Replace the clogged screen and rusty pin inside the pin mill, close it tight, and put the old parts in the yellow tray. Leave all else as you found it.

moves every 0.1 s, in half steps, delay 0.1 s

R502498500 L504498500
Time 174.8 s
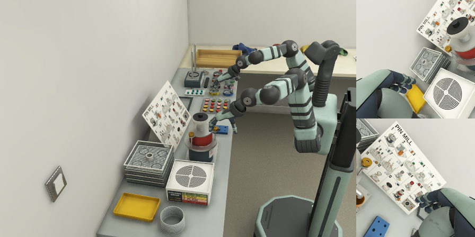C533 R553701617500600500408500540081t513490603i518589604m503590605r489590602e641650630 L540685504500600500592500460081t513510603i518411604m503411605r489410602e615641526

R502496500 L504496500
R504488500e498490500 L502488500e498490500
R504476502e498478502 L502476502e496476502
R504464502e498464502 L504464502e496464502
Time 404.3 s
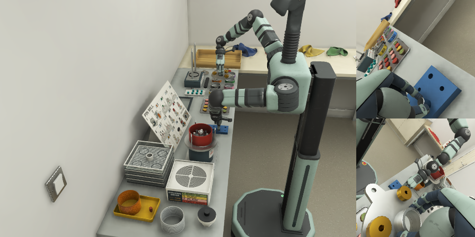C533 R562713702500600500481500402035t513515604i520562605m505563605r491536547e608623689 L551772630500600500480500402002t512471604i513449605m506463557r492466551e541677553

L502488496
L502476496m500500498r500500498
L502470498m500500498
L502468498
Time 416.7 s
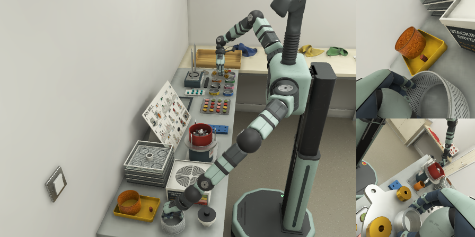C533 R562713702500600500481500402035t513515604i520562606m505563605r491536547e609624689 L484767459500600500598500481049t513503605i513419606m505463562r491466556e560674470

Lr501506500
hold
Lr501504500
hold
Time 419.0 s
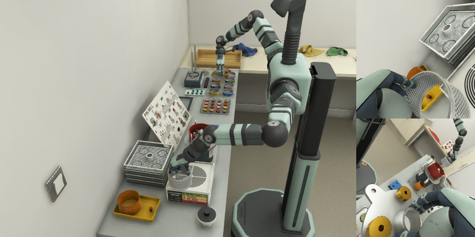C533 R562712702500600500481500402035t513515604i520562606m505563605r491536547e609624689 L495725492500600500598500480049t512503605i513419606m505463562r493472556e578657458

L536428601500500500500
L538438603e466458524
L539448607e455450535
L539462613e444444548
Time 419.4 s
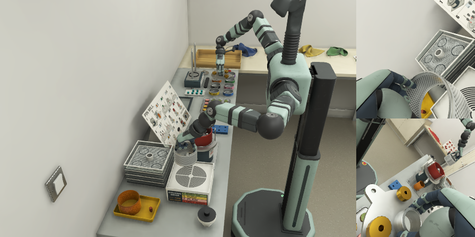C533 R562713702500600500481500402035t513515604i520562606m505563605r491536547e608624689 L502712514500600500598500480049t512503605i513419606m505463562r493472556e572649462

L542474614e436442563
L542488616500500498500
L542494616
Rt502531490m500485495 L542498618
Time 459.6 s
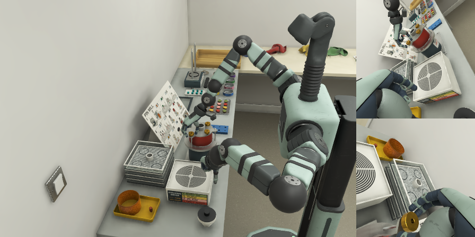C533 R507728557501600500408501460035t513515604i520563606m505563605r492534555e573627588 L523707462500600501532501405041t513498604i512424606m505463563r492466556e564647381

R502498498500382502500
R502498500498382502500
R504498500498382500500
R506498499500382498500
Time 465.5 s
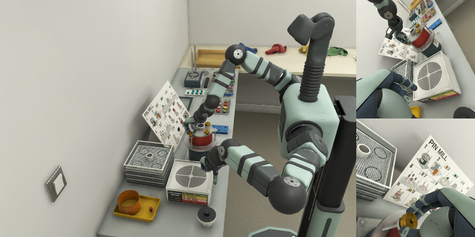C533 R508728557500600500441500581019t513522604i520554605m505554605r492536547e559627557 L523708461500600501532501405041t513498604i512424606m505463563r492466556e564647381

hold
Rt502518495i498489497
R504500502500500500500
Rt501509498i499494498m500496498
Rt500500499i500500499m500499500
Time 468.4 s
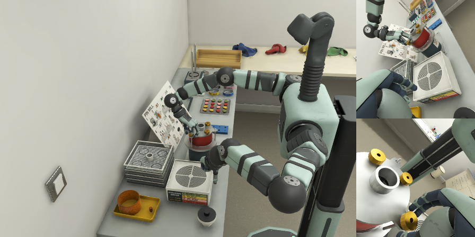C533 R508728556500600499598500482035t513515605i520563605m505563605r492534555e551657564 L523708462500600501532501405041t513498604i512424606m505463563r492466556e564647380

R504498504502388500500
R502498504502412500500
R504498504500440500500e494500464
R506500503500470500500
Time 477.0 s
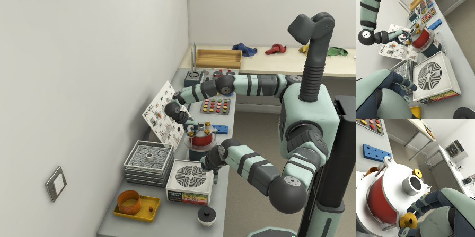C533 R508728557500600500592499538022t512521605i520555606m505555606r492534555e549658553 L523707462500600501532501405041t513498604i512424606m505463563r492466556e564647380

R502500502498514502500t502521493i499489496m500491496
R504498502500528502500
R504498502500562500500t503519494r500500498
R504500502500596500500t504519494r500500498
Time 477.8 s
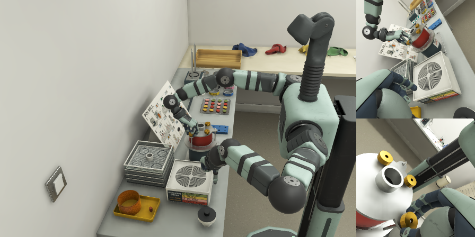C533 R508728557500600500578500437019t511523604i521554605m505554605r492534550e553652570 L523708462500600501532501405041t513498604i512424606m505463563r492466556e564647380

R504500500498616502500
R504500500498616502500i497489497r500501499
R504500500500616500500
R504502498500616500500
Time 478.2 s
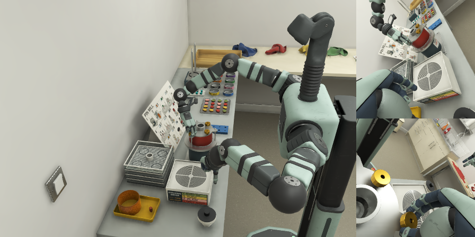C533 R508728557500600500504500400019t512523604i520554605m505554605r492535548e563639584 L523707462500600501532501405041t513498604i512424606m505463563r492466556e565647380

R504502498500616500500r500501499
R504502498500616502500
R504502498500616500500
R504502498500616500500e518474502
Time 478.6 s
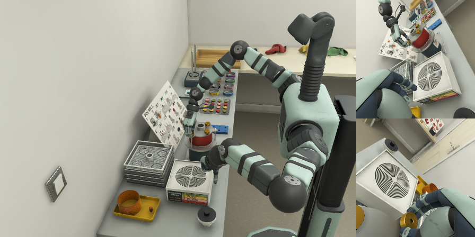C533 R508728557500600500436500423019t512522604i520554605m505554604r492536547e573629590 L524707462500600501532501405041t513498604i512424606m505463563r492466556e564647381

R504502498502614500500
R504502500502612500500
R504502500502608500500
R504502500502604500500
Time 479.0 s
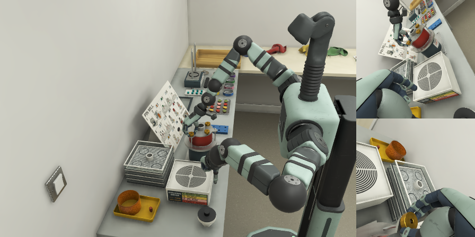C533 R508728557500600500400500495019t512523604i520554605m505554605r492536547e570624582 L523708462500600501532500405041t513498604i512424606m505463563r492466556e564647381

R504502500502606500500
R504500500502610500500
R504500500502598502500
R504500500502576502500
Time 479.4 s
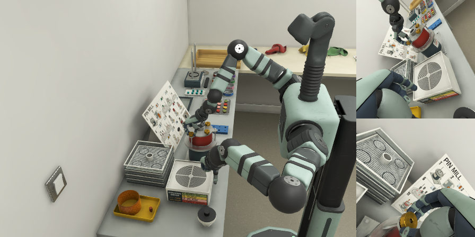C533 R508728557500600500423500564019t512523604i520555606m505554605r492536547e560626562 L523708462500600501532501405041t513498604i512424606m505463563r492466556e564647381

R504500500500548500500
hold
hold
R502500500500500500500
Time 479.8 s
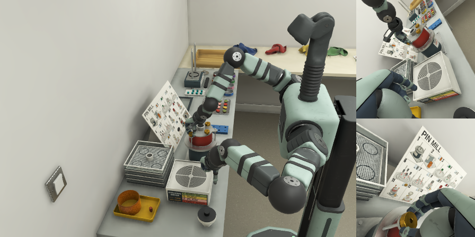C533 R508728557500600500445500583019t513523604i520555606m505554605r492536547e558628557 L523708462500600501532501405041t513498604i512424606m505463563r492466556e564647381

hold
Rt502510497i499494498m500496499
Rt501500500i500499500m500499500
Rt500499500i500501500m500501500
hold
Rt500499500i500501500m500501500
Ri500501500m500501500
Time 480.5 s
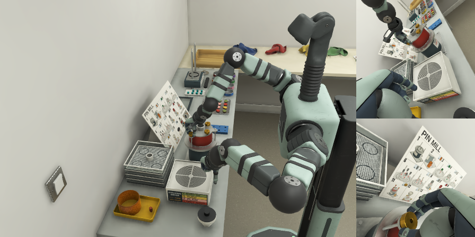C533 R508728557500600500445500583023t512521604i520557606m505556605r492536547e558628557 L523708462500600501532501405041t513498604i512424606m505463563r492466556e564647381

R502492502500490500500t500495500i500505500m500505500e503498514
R504480502500476500500t500494500i500507500m500508500r500499504
R504466504500454500500t500496500m500508499r500498505
R504460504500426500500i500502499m500503500r500498505
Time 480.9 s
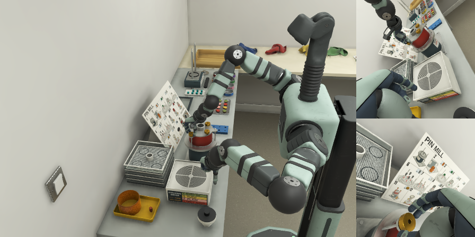C533 R508725557500600500431500572035t512516604i520563606m505563605r492535550e561624561 L523708461500600501532501405041t513498604i512424606m505463563r492466556e564647381

R509466509498410500500r500499504
R520478520498404500500r500500503
R529488525498404500500
R529496525500404500500
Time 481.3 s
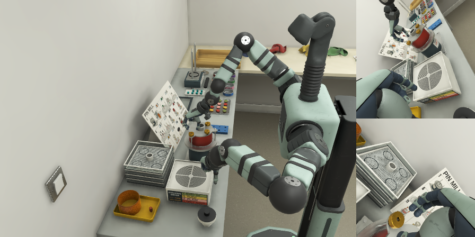C533 R511719560500600500401500515035t512515604i520563605m505564605r492534555e575619583 L523707462500600501532501405041t513498604i512424606m505463563r492466556e564647381

R529500525500404500500r500500501e566532598
R529500525500402500500e554536577
R529500525498400500500
R529500525500400500500
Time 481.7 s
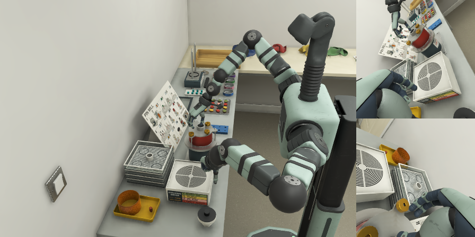C533 R516719565500600500415500448035t512515604i520563605m505563605r492534555e587625600 L524707462500600501532501405041t513498604i512424606m505463563r492466556e564647381

R529500525500400500500
R531500525500400500500
R531500525500400500500
R531500525500400500500
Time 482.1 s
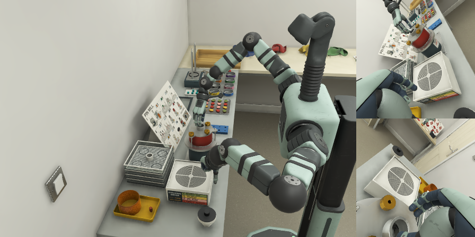C533 R522720571500600500470500405035t512515604i520563605m505563605r492534555e584627599 L523707462500600501532501405041t513498604i512424606m505463563r492466556e564647381

R531498525500400500500
R531498525500402500500
R530498523500410498500
R528500521500432498500
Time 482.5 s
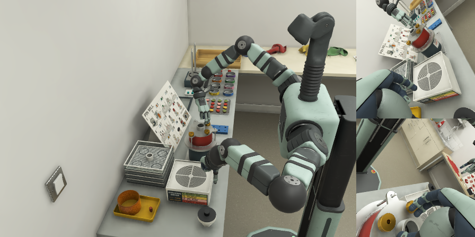C533 R528720577500600500544500410035t512515604i520563605m505563605r492534555e573628589 L523708462500600501532501405041t513498604i512424606m505463563r492466556e564647381

R522500516500458500500
R513498511500482500500
hold
hold
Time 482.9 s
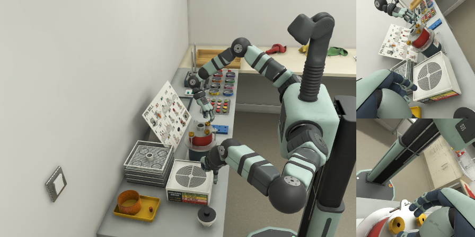C533 R530720578500600500556500417035t512515604i520563605m505563605r492534555e570628586 L523707462500600501532501405041t513498604i512424606m505463563r492466556e564647380

hold
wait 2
R502500498
hold
R502500498
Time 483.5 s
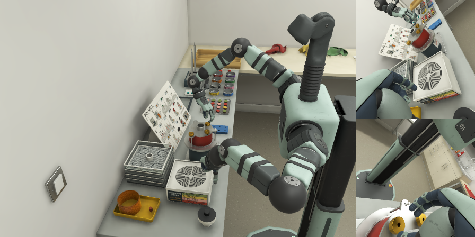C533 R530720578500600500555500417035t512515604i520563605m505563605r492534555e570628586 L523708462500600501532501405041t513498604i512424606m505463563r492466556e564647380

hold
hold
R502510502
R502520504
R503524506
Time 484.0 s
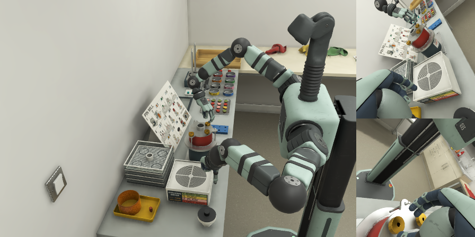C533 R530721578500600500555500417035t512515604i520563605m505563605r492534555e569629586 L523707462500600501532501405041t513498604i512424606m505463563r492466556e564647380

R502524504
R502524502
R504522500
hold
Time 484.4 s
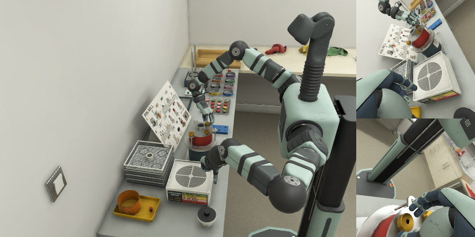C533 R530727579500600500555500417035t512515604i520563605m505563605r492534555e568633586 L523708462500600501532501405041t513498604i512424606m505463563r492466556e564647380

hold
R502500500
hold
Rt500502500i500499500m500498500
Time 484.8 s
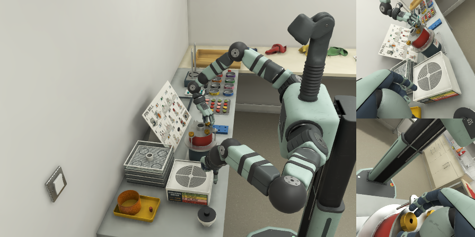C533 R530728579500600500555500417035t512515604i520563605m505563605r492534555e567633586 L523707462500600501532501405041t513498604i512424606m505463563r492466556e564647380

R502498500t500505500i500496500m500495500
hold
Rt500504500i500496500m500495500
Rt500504500i500496500m500495500
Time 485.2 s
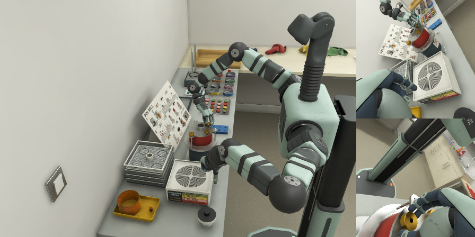C533 R530728579500600500555500417025t512520604i520559605m505558605r492534555e567633586 L523707462500600501532501405041t513498604i512424606m505463563r492466556e564647380

Rt500504500i500496500m500495500
Rt500504500i500496500m500497500
Rt500501500i500500501m500499500
Rt501508498i499498499m500496498r500500499
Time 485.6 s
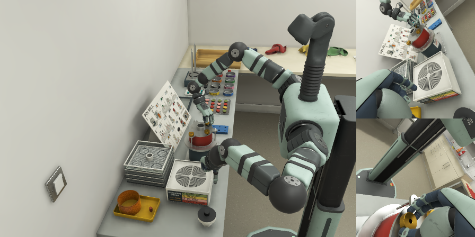C533 R530728579500600500555500417022t512521605i520557606m505556606r492534555e567633586 L523707462500600501532501405041t513498604i512424606m505463563r492466556e564647380

Rt502515495i499494498m500493497r500500497
Rt502520493i499491497m500490496
hold
Ri499490497r500500498
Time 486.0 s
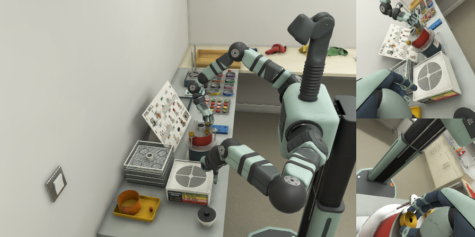C533 R530728579500600500555500417019t513524604i520556605m505555605r492534553e567633586 L523708462500600501532501405041t513498604i512424606m505463563r492466556e564647380

Rm499490496r500500498
R502496500r500500498
R502486500
R502472500r500500498
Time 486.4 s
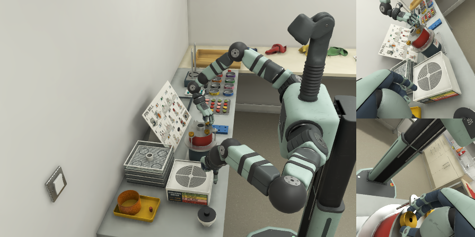C533 R530727579500600500555500417019t513524604i521556605m505554605r492534550e568632586 L523708462500600501532501405041t513498604i512424606m505463563r492466556e564647380

R504464500
R502464502500498500500
R489474511500484500500i498490497r500501498
R472484519500468500500
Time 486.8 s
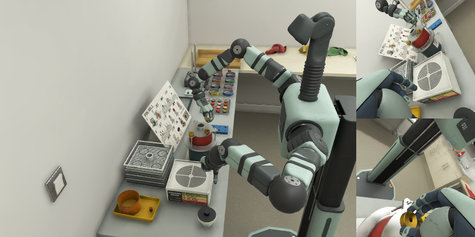C533 R529720580500600500559500419018t513524604i521556605m504554605r492534549e569629585 L524707462500600501532501405041t513498604i512424606m505463563r492466556e564647380

R466492521500442500500
R468496521500418500500
R470498521500406500500r499501499
R472498519500404500500e454552442
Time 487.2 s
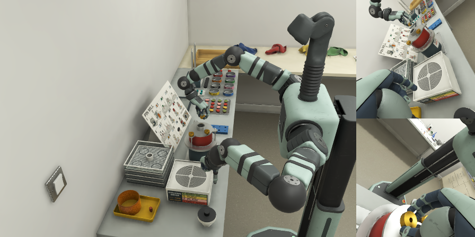C533 R522719584500600500592500460019t513524604i520556605m504554605r492535547e559637575 L523708462500600500532500405041t513498604i512424606m505463563r492466556e564647381

R474498519500404500500e463554453
R476498520502408500500e472554465
R476498520502428500500e482544476
R479500516500452500500
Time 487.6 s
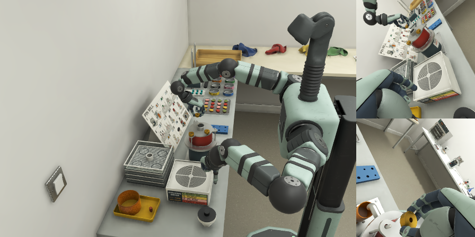C533 R515719588501600500597499526019t513524604i520556605m504554605r491536547e553647567 L523708462500600501532501405041t513498604i512424606m505463563r492466556e565647380

R489498509500476500500
hold
hold
hold
hold
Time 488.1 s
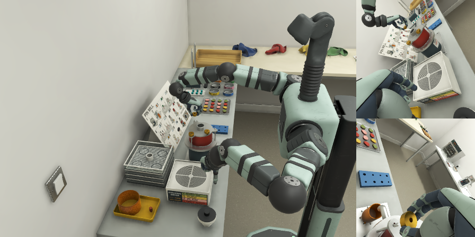C533 R514719589501600501595499532019t513524604i520556605m504554605r491536547e552649566 L523708462500600501532501405041t513498604i512424606m505463563r492466556e565647380

Rt501517495
R506500503
hold
hold
hold
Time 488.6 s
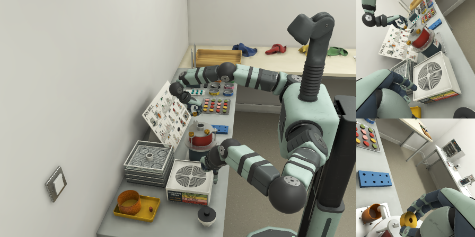C533 R514719589500600500595499532019t512524604i520556605m504554605r491536547e552649566 L523708462500600501532501405041t513498604i512424606m505463563r492466556e564647380

R504498500
R506500497
R506502497498500502500
R506506499
R504508500
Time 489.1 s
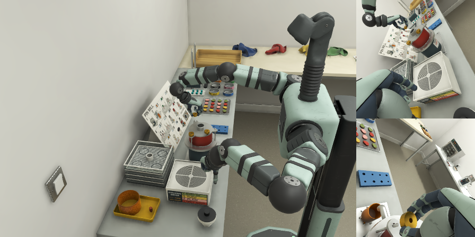C533 R514720589500600500595500532019t512524604i520556605m504554605r491536547e552648566 L523708462500600501532501405041t513498604i512424606m505463563r492466556e564647380

R504510500
R502510500t501518494m501492497
R504510502
R504510502
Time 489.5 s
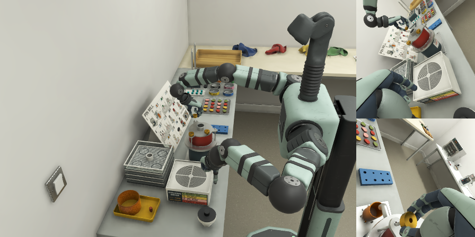C533 R514722589500600500595500532019t512524604i520556605m505554605r491536547e552650566 L523708462500600501532501405041t513498604i512424606m505463563r492466556e564647380

R504510502
R504508500
R504506500
hold
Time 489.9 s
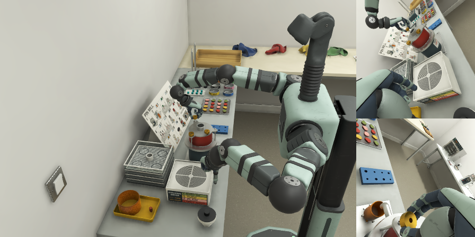C533 R514724589500600500595500532019t512524604i520556605m506554605r491536547e552652566 L523708462500600501532501405041t513498604i512424606m505463563r492466556e564647380

R504502502
R504502502
R504504502
R504504502
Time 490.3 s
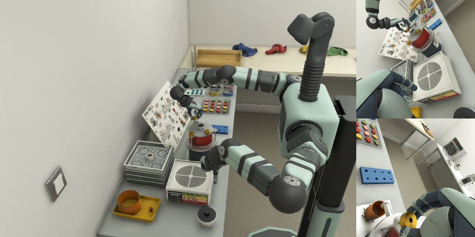C533 R514725589500600500595500532019t512524604i520556605m506554605r491536547e552652566 L523707462500600501532501405041t513498604i512424606m505463563r492466556e564647380

R504498502
hold
hold
R504500500
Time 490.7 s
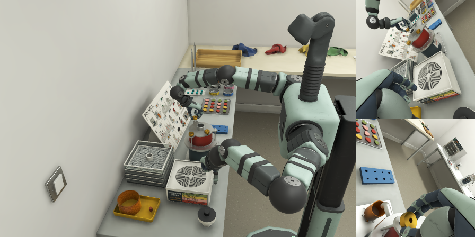C533 R514725589500600500595500532019t512524604i520555605m506554605r491536547e552652566 L523708462500600501532501405041t513498604i512424606m505463563r492466556e564647380

hold
Rt503518494i498490497
hold
R504498502
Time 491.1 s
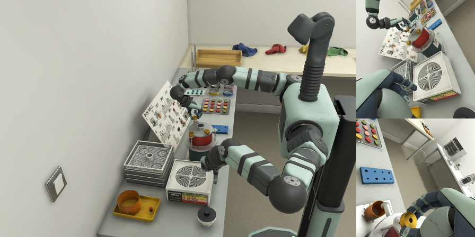C533 R514725589500600500595500532019t512524604i520556605m506554605r491536547e552652566 L523708462500600501532501405041t513498604i512424606m505463563r492466556e564647380

R504496502
hold
R502498502
R502500502
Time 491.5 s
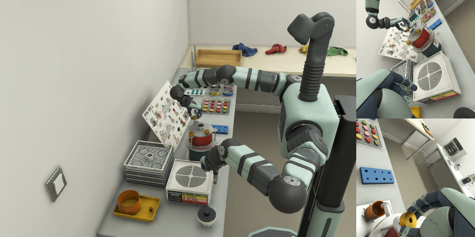C533 R514725589500600500595500532019t512524604i520556605m506554605r491536547e552652566 L523708462500600501532501405041t513498604i512424606m505463563r492466556e564647380

R502502500
R504504500
hold
R504506500
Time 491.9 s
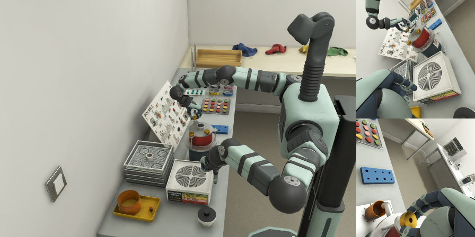C533 R514725589500600500595500532019t512524604i520556605m506554605r491536547e552653566 L523707462500600501532501405041t513498604i512424606m505463563r492466556e564647380

R504498500
hold
R504500502
hold
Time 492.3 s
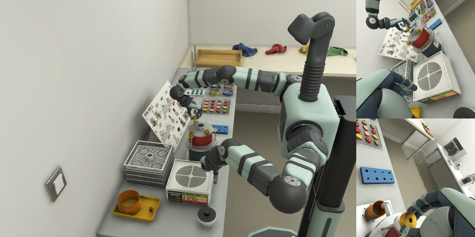C533 R514725589500600500595500532019t513524604i520556605m506554605r491536547e552653566 L523708462500600501532501405041t513498604i512424606m505463563r492466556e564647380

hold
hold
hold
R504496502
R506496499
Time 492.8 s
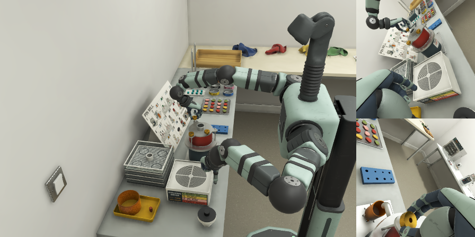C533 R514725589500600500595500532019t513524604i520556605m506554605r491536547e552652566 L523708462500600501532501405041t513498604i512424606m505463563r492466556e564647380

R510498499
R512500499e500506504
R508502499502500500500e501514508
R506504501e501516510
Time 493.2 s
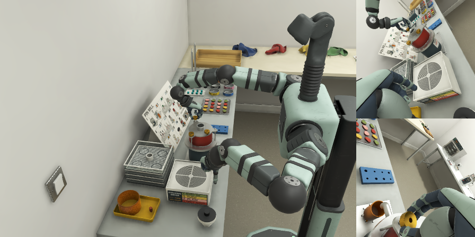C533 R515725589500600500595500532019t513524604i520556605m506554605r491536547e552653567 L523708462500600501532501405041t513498604i512424606m505463563r492466556e564647380

R504504502e501512506
R504504502e502508504
hold
R504502500
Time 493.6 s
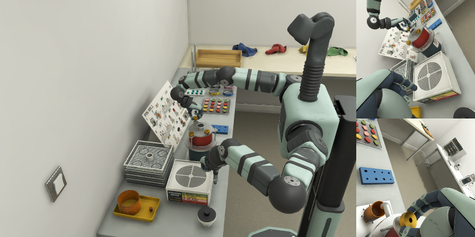C533 R515726589500600500595500532019t513524604i520556605m506554605r491536547e552654567 L523708462500600501532501405041t513498604i512424606m505463563r492466556e564647380

R504504500
R504504500
R504502502
R504502502
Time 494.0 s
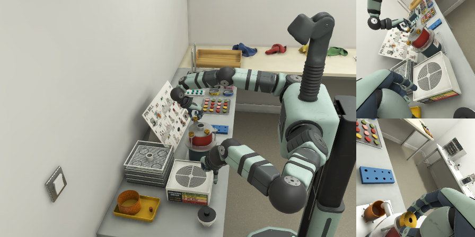C533 R515727589500600500595500532019t513524604i520556605m506554605r491536547e552655567 L523708462500600501532501405041t513498604i512424606m505463563r492466556e564647380

R504502502
R506504499
R506504501
hold
